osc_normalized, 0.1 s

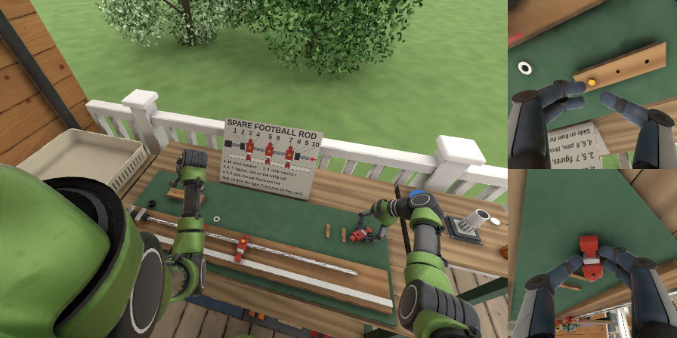R 674 -136 34, -27 20 -94, -59 -80 0, 26, tips 0 -23 145, 12 18 146, -12 23 146. L 491 536 82, -1 0 -100, 23 97 -1, 18, tips 0 18 130, 12 -17 131, -12 -17 131. Base. Head 29 47. Camera 103 39 837, 60 33 -73, 48 -88 0

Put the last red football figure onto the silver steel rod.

[0.000, 0.000, 0.000, 0.000, 0.000, 0.000, 0.59, 0.000, 0.000, 0.000, 0.000, -0.007, 0.000, 0.000, 0.000, 0.000, 0.000, 0.000, 0.000, 0.000, 0.000, 0.000, 0.71, 0.000, 0.000, 0.000, 0.000, 0.000, 0.000, 0.000, 0.000, 0.000, 0.000, 0.000, 0.000, 0.000, 0.000]
